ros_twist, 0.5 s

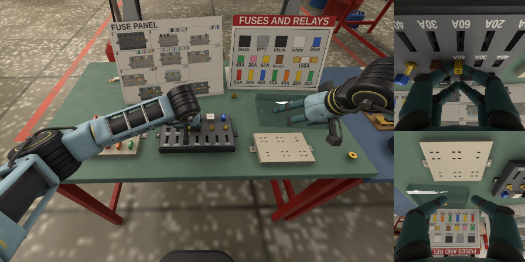R 475 -296 169, 50 1 -87, -2 100 0, 41, tips 18 -29 131, 19 29 131, -19 66 131, -19 -66 131. L 550 32 60, 49 1 -87, -1 100 1, 7, tips 19 10 129, 19 -13 130, -19 -4 130, -19 5 130. Base. Head 0 52. Camera 129 -2 541, 62 0 -78, 0 -100 0

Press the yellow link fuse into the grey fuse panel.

right_twist: {linear: {x: 0.000, y: 0.000, z: 0.000}, angular: {x: 0.00, y: 0.00, z: 0.00}}
right_gripper: {position: 0.041}
right_thumb: {thumb_x: 0.000, thumb_y: 0.000, thumb_z: 0.000}
right_index: {index_x: 0.000, index_y: 0.000, index_z: 0.000}
right_middle: {middle_x: 0.000, middle_y: 0.000, middle_z: 0.000}
right_ring: {ring_x: 0.000, ring_y: 0.000, ring_z: 0.000}
left_twist: {linear: {x: 0.000, y: 0.002, z: 0.004}, angular: {x: 0.00, y: 0.00, z: 0.00}}
left_gripper: {position: 0.000}
left_thumb: {thumb_x: 0.000, thumb_y: 0.000, thumb_z: 0.000}
left_index: {index_x: 0.000, index_y: 0.000, index_z: 0.000}
left_middle: {middle_x: 0.000, middle_y: 0.000, middle_z: 0.000}
left_ring: {ring_x: 0.000, ring_y: 0.000, ring_z: 0.000}
cmd_vel: {linear: {x: 0.000, y: 0.000}, angular: {z: 0.000}}
head: {pan: 0.00, tilt: 0.00}
